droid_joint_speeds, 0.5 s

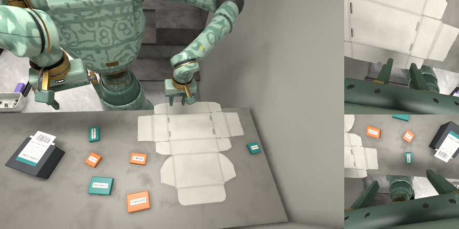R joints 124 30 -105 102 -100 103 -144, 460 -119 274, 0 0 -100, 0 -100 0, 110. L joints 103 44 -106 106 117 -91 73, 472 205 119, 0 -1 -100, -27 -96 1, 40. Torso joints 319. Base. Camera 798 4 685, -43 24 -87, 37 93 8

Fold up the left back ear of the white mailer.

[0.00, 0.01, 0.00, 0.01, 0.00, 0.00, 0.00, 0.00, 0.00, 0.00, 0.00, 0.01, 0.00, 0.00, 0.01, 0.64, 0.000, 0.098, 0.093, -0.009]
